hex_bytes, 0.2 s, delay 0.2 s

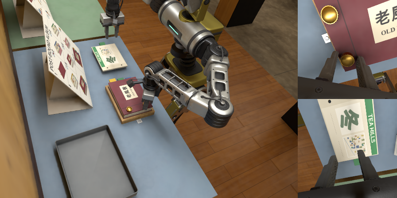R -72 765 1047, 0 100 0, -90 0 -44, 40. L 122 833 671, 0 100 0, 11 0 99, 36. Base. Camera 906, 12 76 64, 99 -16 0

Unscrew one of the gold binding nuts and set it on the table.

800800800800800800A3E800800800800800800DBA800800800
